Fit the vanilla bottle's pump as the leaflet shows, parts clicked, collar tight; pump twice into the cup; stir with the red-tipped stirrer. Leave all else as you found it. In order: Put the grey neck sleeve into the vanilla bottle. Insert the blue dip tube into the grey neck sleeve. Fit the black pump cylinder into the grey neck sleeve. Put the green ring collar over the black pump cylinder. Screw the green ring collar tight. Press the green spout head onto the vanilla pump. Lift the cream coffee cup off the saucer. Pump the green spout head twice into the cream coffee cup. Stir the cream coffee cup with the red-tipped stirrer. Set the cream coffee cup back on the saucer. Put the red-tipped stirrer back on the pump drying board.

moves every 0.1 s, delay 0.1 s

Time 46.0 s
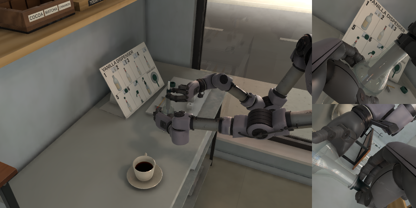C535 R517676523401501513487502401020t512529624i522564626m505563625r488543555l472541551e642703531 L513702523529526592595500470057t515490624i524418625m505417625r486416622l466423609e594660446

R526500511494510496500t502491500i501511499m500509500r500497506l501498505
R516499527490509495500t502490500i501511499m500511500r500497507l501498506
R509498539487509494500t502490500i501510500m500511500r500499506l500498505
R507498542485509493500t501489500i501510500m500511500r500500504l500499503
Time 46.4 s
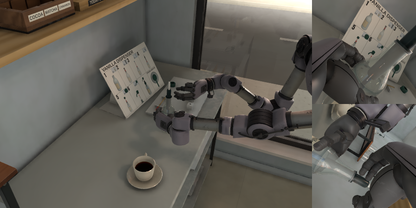C535 R526676532404510525474491404045t514517624i523577625m505576625r489540563l473538557e650705534 L513702523529526592595500470057t515490624i524418625m505417625r486416622l466423609e594660446

R506499540485510493500r500500503l500500502
R505501537485510493500i500504500
R504503535485510493500l500500501
R503505534485510493500
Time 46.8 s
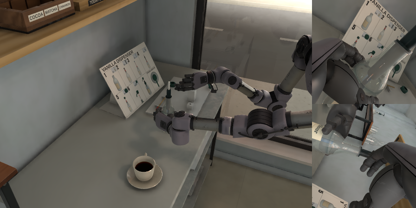C535 R529677548410527534459474412059t515510624i524584625m505583625r489540566l473538559e654702550 L513702523529526592595500470057t515489624i524418625m505416625r486416622l466422609e594660446

R502505531486510493500
R501507530486510493500
R500508530485510493500
R500509529485510493500
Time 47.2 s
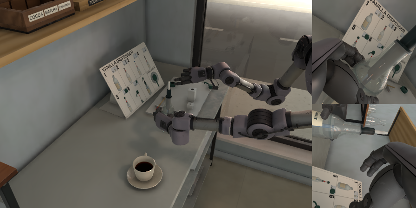C535 R530680561418543538445461426060t515509624i524584625m505583625r489540566l473538560e656699560 L513702523529526592595500470057t515489624i524418625m505416625r486416622l466423609e594660446

R500509527485510493500
R500509526486510493500
R500510526486510493500
R499511527485510493500
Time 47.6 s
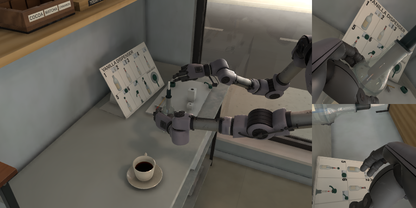C535 R530685573429559538432453444060t515509624i524584625m505583625r489540566l473538560e656695568 L513702523529526592595500470057t515489624i524418625m505416625r486416622l466423609e594660446

R499511527485510493500
R498510526486509493500
R499511527485509493500
R499511527485510493500
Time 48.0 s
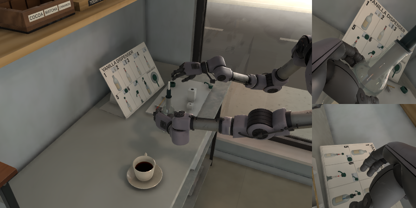C535 R530690584440573532421450465060t515509624i524584625m505583625r489540566l473538560e655690576 L513702523529526592595500470057t515489624i524418625m505416625r486416622l466423609e594660446

R499511526485510493500
R498511526485510493500
R498511527486509492500
R499511527486509492500
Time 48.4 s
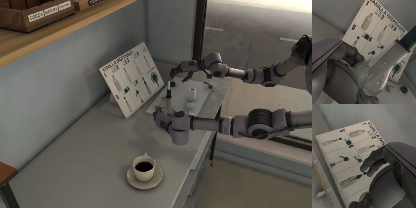C535 R530695594452585522412454487060t515509624i524584625m505583625r489540566l473538560e653685582 L513702523529526592595500470057t515489624i524418625m505416625r486416622l466422609e594660446

R499511527485510493500
R499511527485510493500
R499512527486509493500
R498512527486509493500
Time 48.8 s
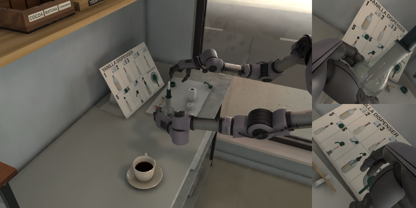C535 R530700605463592508408462508060t515509624i524584625m505583625r489540566l473538560e650680587 L513702523529526592595500470057t515490624i524418625m505417625r486416622l466423609e594660446

R499512527485510493500
R499512527485510493500
R499512527486509492500
R498512528486509492500
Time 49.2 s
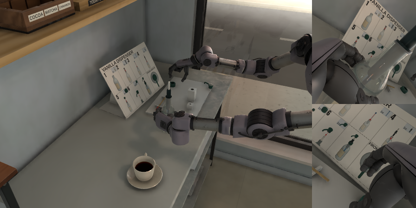C535 R530706616473596492407476528060t515509624i524584625m505583625r489540566l473538560e643676589 L513702523529526592595500470057t515489624i524418625m505416625r486416622l466422609e594660446

R498512528485510493500
R499513527485510493500
R500513527486510493500
R499512525487509493500
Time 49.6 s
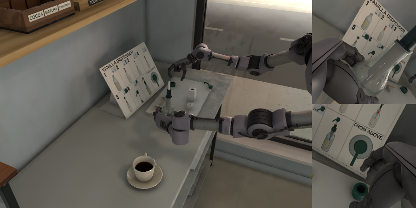C535 R530711627480594474411493544060t515509624i524584625m505583625r489540566l473538560e633671588 L513702523529526592595500470057t515489624i524418625m505416625r486416622l466422609e594660446

R500507515492505495500
hold
R501501500
hold
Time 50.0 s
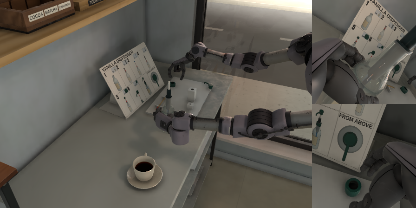C535 R530713630482593467412500548060t515509624i524584625m505583625r489540566l473538560e627668588 L513702523529526592595500470057t515489624i524418625m505416625r486416622l466422609e594660446

hold
hold
R493507500t500505500i500496500m500497500
R488515500500499500500t500507500i499494500m500495500
R487517497m500495500
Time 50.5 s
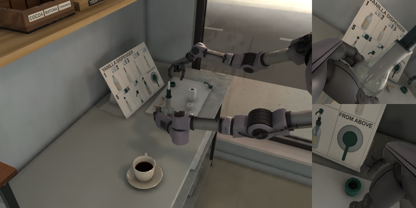C535 R529715631482593468412500548055t515512624i524582625m505582625r489540566l473538560e622666585 L513702523529526592595500470057t515489624i524418625m505416625r486416622l466422609e594660446

R492516496500499500500t500502500i500499500m500499500
R496515496t501511499i500495500m500495499r500500498l500500499
R497513495t500501500i500498500m500498500r500500501l500499500
R498508497t501508500i500495500m500495500r500500499l500500499
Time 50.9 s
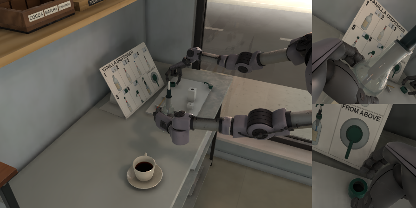C535 R525721629483593467412500547041t515521623i523577625m505576625r489540565l473538559e617665582 L513702523529526592595500470057t515489624i524418625m505416625r486416622l466422609e594660446

Rt500496501i500501500m500501501r500500501l500500501
hold
Rm500502500
Rt500502500i500498500m500498500
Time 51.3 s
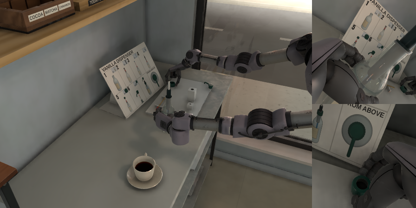C535 R525722629483593467412500547044t515518624i523577625m505576626r489540566l473537560e616665582 L513702523529526592595500470057t515489624i524418625m505416625r486416622l466422609e594660446

Rt500505500i500496500m500495500
Rt500505500i500496500m500495500
Rt500505500i500496500m500495500
Rt500504500i500496500m500495500
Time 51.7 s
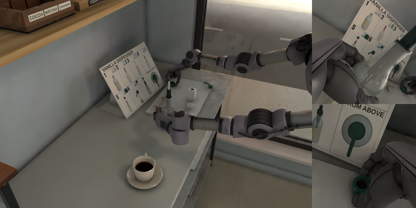C535 R525722629483593467412500547035t515522624i523573625m505572625r489540566l473537560e616665582 L513702523529526592595500470057t515489624i524418625m505416625r486416622l466422609e594660446

Rt500499500i500496500m500499500
Rt500503499i500499500m500498499l500500499
Rt501513497i500496499m500494498r500500498l500500498
Rt502522494i499493498m500491497r500500497l500500497
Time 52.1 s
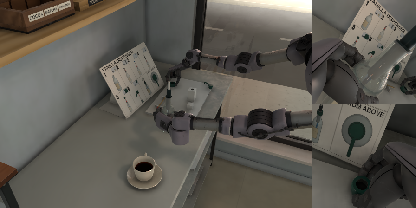C535 R525722629483593467412500547032t515524624i523570625m505570625r489540566l473537559e616665582 L513702523529526592595500470057t515489624i524418625m505416625r486416622l466422609e594660446

Rt502523493i499490497m500489496r500500497
R500498500i499489498m500488496r500500497l500500497
R500484498500499500500t501521494r500500497
R500470495500498500500r500500497l500500498
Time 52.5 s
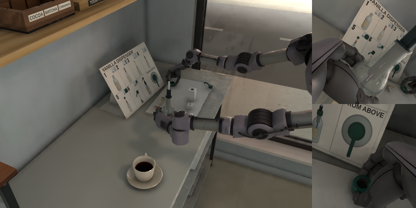C535 R525720628483593467412500547030t515525624i523570625m505570625r489540561l473537555e618666582 L513702523529526592595500470057t515489624i524418625m505416625r486416622l466422609e594660446

R498465481500493500500r500500497l500500498
R496466466500488500500
R495469456500485500500r500501497l500501498
R495469452499483500500
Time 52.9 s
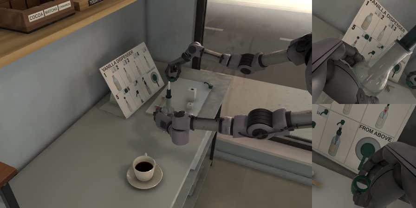C535 R524706616487593466406500534030t515525624i523570625m505570625r488540558l473538553e623669584 L513702523529526592595500470057t515489624i524418625m505416625r486416622l466422609e594660446

R495469451499482500500
R494469450499482500500t503521494r500502499l500501499
R494469450499482500500
R494469451499482500500
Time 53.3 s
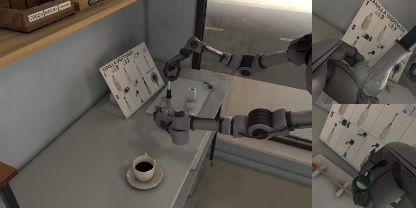C535 R522693596496593464400500509030t515525624i523570625m505569625r488543556l473539552e620669581 L513702523529526592595500470057t515489624i524418625m505416625r486416622l466422609e594660446

R494469451499482500500l500501499
R493469451499483500500
R493468450499483500500
R494468449500482499500
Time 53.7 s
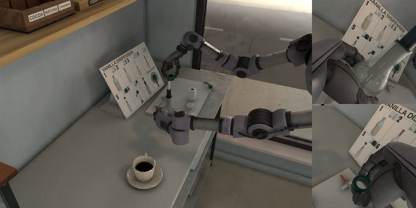C535 R519680575505593464401499485030t515525624i523570625m505569625r488543556l472540551e611668573 L513702523529526592595500470057t515489624i524418625m505416625r486416622l466422609e594660446

R495469451500482499500
R494469450500482500500
R494469451499483500500
R494468450499483500500
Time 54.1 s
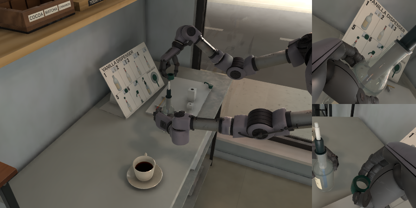C535 R517667555514593466408500461030t515525624i523570625m505569625r488543556l472540551e599663561 L513702523529526592595500470057t515489624i524418625m505416625r486416622l466422609e594660446

R495469451500483499500
R495470450500483499500
R495469450500483500500
R495471453500483500500
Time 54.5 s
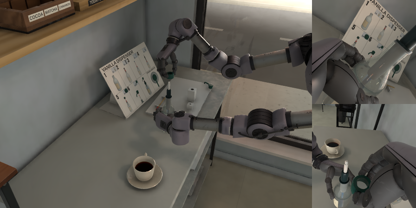C535 R515655534522593471420500440030t515525624i523570625m505569625r488543556l472540551e588653547 L513702523529526592595500470057t515489624i524418625m505416625r486416622l466422609e594660446

R496484464500487500500
R497497476500492500500
R499503489500496500500
hold
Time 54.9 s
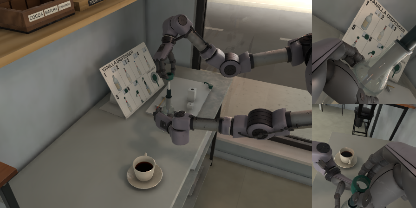C535 R514651523526593474430500429030t515525624i523570625m505569625r488543556l472540551e584647539 L513702523529526592595500470057t515489624i524418625m505416625r486416622l466422609e594660446

R500501500
hold
hold
R501505501500501502500
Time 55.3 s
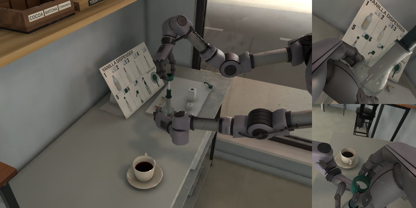C535 R514651523526593474430500429030t515525624i523570625m505569625r488543556l472540551e584647539 L513702523529526592595500470057t515489624i524418625m505416625r486416622l466422609e594660446

R501511501501501504500
R501522500
R500530499
R500534500
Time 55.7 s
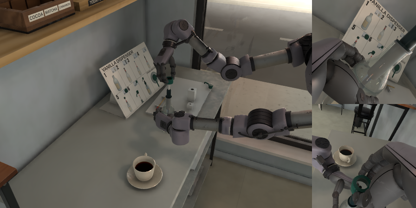C535 R514659523523594475429498430030t515525624i523570625m505569625r488543556l472540551e587654539 L513702523529526592595500470057t515489624i524418625m505416625r486416622l466422609e594660446

R500532500
R500524500
R500515500
R500507500
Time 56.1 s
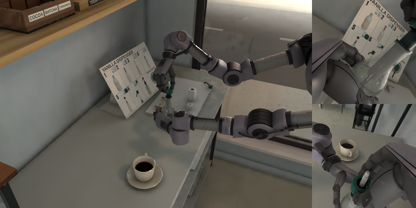C535 R514669523523594475429498429030t515525624i523570625m505569625r488543556l472540551e589659539 L513702523529526592595500470057t515489624i524418625m505416625r486416622l466422609e594660446

R500506500
R500507500
R500507500
R500507500
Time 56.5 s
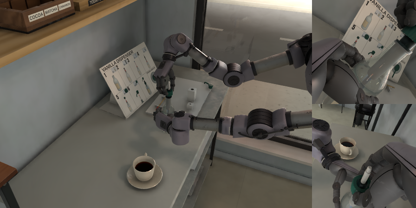C535 R514672524523594475429498430030t515525624i523570625m505569625r488543556l472540551e590660539 L513702523529526592595500470057t515489624i524418625m505416625r486416622l466422609e594660446

R500507500
R500508501
R500507501
R500506500
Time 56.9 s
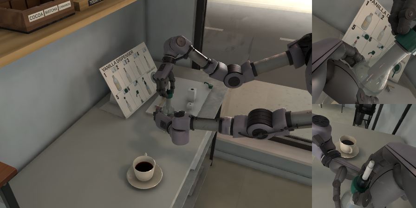C535 R514675524523594475429498429030t515525624i523570625m505569625r488543556l472540551e591662539 L513702523529526592595500470057t515489624i524418625m505416625r486416622l466422609e594660446

R500506500
R500507500
R501508500
Rt501521494i499489497m500490497
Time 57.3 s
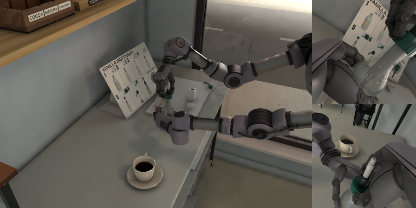C535 R513676524522594475429498429030t516525624i522569625m505569625r488543556l472540551e591662539 L513702523529526592595500470057t515489624i524418625m505416625r486416622l466422609e594660446

hold
hold
R501502499
R501499499
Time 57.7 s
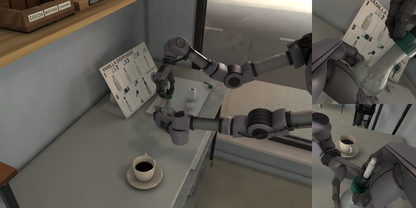C535 R513676524522594475429498429030t515524624i522569625m505569625r488543556l472540551e591662539 L513702523529526592595500470057t515489624i524418625m505416625r486416622l466422609e594660446

R500499498
hold
R500501499
R500504500
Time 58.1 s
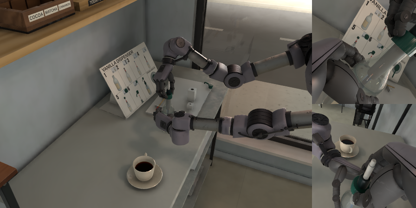C535 R513676523523594475429498430030t515525624i522569625m505569625r488543556l472540551e591662539 L513702523529526592595500470057t515489624i524418625m505416625r486416622l466422609e594660446

R500506500
R500505500
hold
R500503499
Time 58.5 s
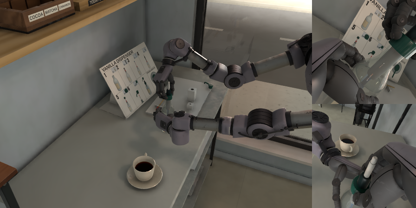C535 R513677523523594475429498429030t515525624i522569625m505569625r488543556l472540551e591662539 L513702523529526592595500470057t515489624i524418625m505416625r486416622l466422609e594660446

hold
hold
R502503501500517500500
R502503501500535500500
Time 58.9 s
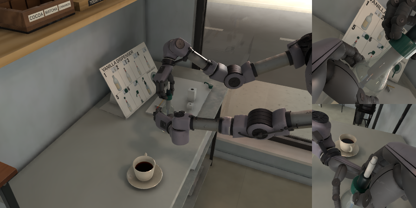C535 R513677523520594474423499436030t515525624i522569625m505569625r488543556l472540551e592665538 L513702523529526592595500470057t515489624i524418625m505416625r486416622l466422609e594660446

R504504501500544500500
R504503500500546500500
R503503500500546501500
R503503499500545501500
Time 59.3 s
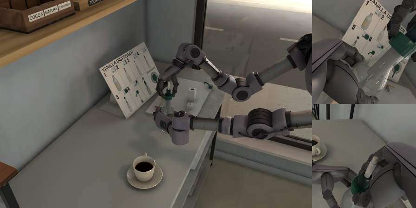C535 R513677523500594466400498494030t515525624i522569625m505569625r488543556l472540551e602679529 L513702523529526592595500470057t515489624i524418625m505416626r486416622l465422609e594660446

R503503499500545500500
R503503499500546500500
R503503498501546500500
R502503498501543500500
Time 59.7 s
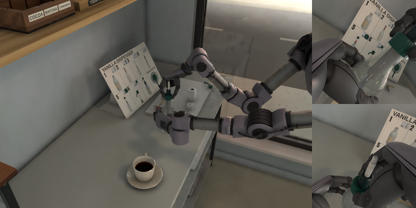C535 R514677523479594472416498555030t515525624i522569625m505569625r488543556l472540551e607682509 L513702523529526592595500470057t515489624i524418625m505416626r486416622l465422609e594660446

R502503498501528500500
hold
hold
hold
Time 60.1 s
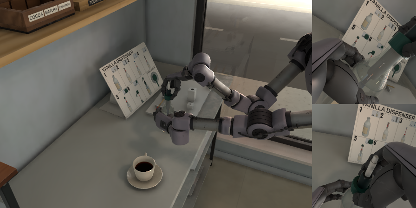C535 R514677523473594479432497573030t515525624i522569625m505569625r488543556l472540551e608680502 L513702523529526592595500470057t515489624i524418625m505416626r486416622l465422609e594660446

R500503500500499499500t501516496i500492498m500492498
R500503500500497499500t500506499i500497499m500497499
R500503501500496500500t500499500i500501500m500501500
R500503501500494500500
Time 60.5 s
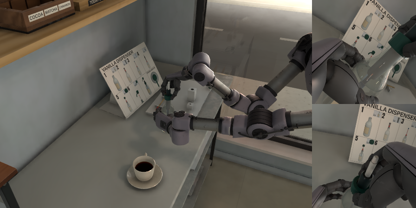C535 R514678523474594478430498571032t515523624i523570625m505570625r488543556l472540551e608680503 L513702523529526592595500470057t515489624i524418625m505416626r486416622l465422609e594660446

R500503501499483498500i500501500m500501500
R498501501498469497500t499500500i500501500m500501500
R497500502498459497500t500497500i500503500m500503500
R497499502499455497500t500496500i500504500m500504500
